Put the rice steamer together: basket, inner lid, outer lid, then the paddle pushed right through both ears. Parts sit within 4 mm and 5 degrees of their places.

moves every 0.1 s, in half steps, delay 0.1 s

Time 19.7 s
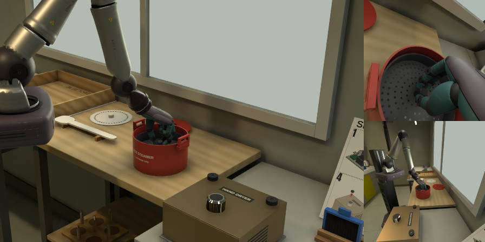C522 R485667616502600501594498533010t515533624i525556626m507559625r489542556l478542551e440530600

R499502497t500501500i500499500m500499500
Rt500498500i500502500m500502500
R499500497t500496500i500504500m500504500
R499498497t500490500i500515500m500511500r500499502l500499501
R499494497t500486500i500518499m500515500r501497503l501498505
R499478497t500492500i499514499m500510500r500499506l500499503
R499460497i499505500m500504500r500499504l501498505
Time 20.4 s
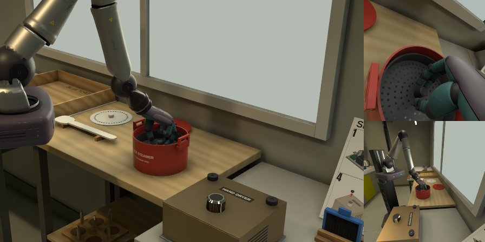C522 R485667616502600501594498533030t515524624i525568626m507569625r490541558l478541552e440530599

R498430499r500500503l501499504
R494410504500498500500r500500502
R479406531500488500500r500500502
R465418562498478499500r500500502l500500502
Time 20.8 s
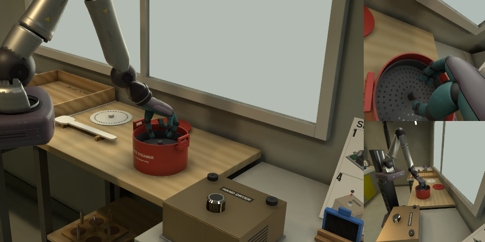C522 R485658616502600501594498534038t515520624i524573626m507573625r490540563l479539558e432523596

R448444594498472499500r500500502
R439466611497468501500r500500502
R434484620499468502500
R433494622499468502500
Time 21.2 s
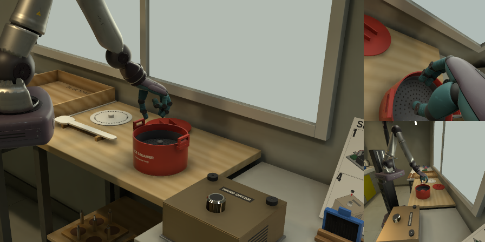C522 R478647629502600501589498546037t515520624i524573626m507573625r490540565l478539560e419517595

R431504621500468500500
R432508624500468500500
R431512621500468500500
R431516621502468501500
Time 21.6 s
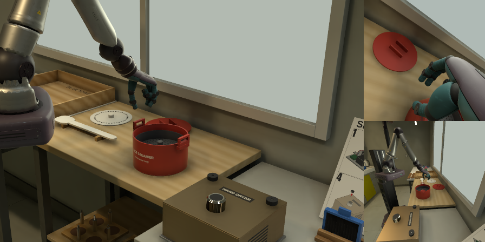C522 R467647650502600500579499562037t515520624i524573626m507573625r490540566l478539560e413519603

R432520619502466501500
R434522620502466501500
R434526620500468500500
R432528619500468500500
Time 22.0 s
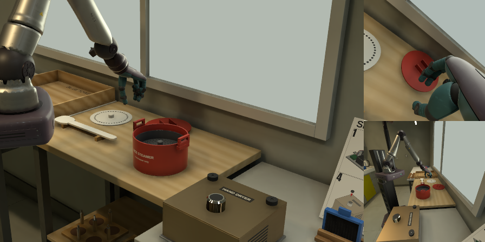C522 R456650670501600500566499575037t515520624i524573626m507573625r490540566l478539560e411523612

R432532619500468500500
R435536616502468501500
R436542614502468501500
R438548613502468501500
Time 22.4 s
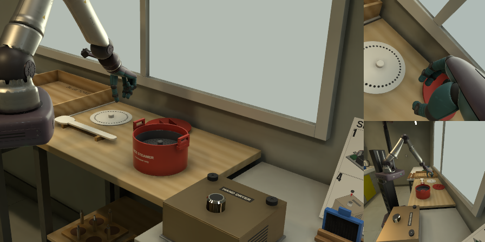C522 R445656690501600500551500586037t515520624i524573626m507573625r490540566l478539560e409531622

R442554604500468500500
R449560592502470501500
R462556565502476501500
R476548538502484501500
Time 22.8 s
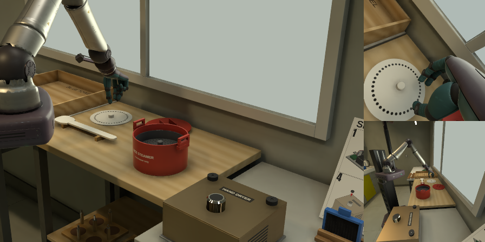C522 R436665708501600500534500594037t515520624i524573626m507573625r490540566l478539560e412542632

R490528515
hold
R498502499
hold
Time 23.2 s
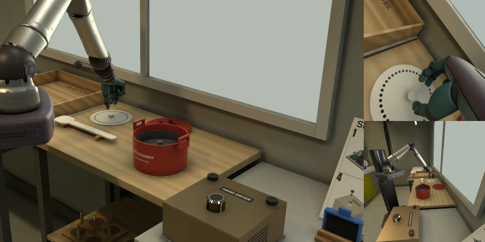C522 R433671713500600500527500596037t515520624i524573626m507573625r490540566l478539560e415548635

hold
R501510498
R501524498
R499540497
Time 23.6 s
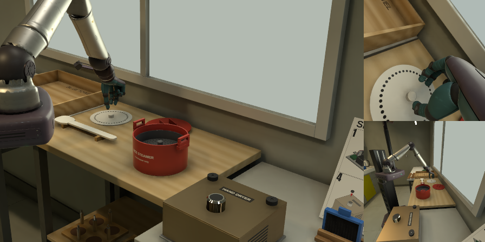C522 R433672714500600500527500596037t515520624i524573626m507573625r490540566l478539560e415548635

R499548497
R499544497
R500536496
R499522497
